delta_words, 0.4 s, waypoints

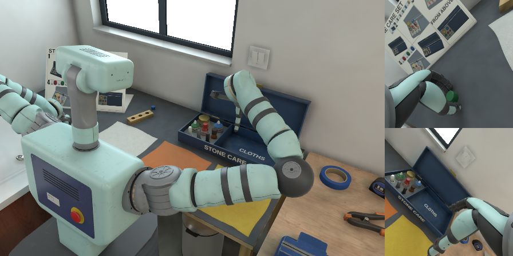R 184 562 843, 0 100 0, 54 0 84, 81, tips 13 -10 103, 18 89 104, 3 90 105. L -543 836 1139, 0 100 0, 9 0 -100, 34, tips 13 -16 104, 18 -63 105, 3 -62 105. Base. Camera 849, 2 57 82, 100 -3 0

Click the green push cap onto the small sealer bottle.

R right 0 L right 0 close 13t500493500i500506500m500508500
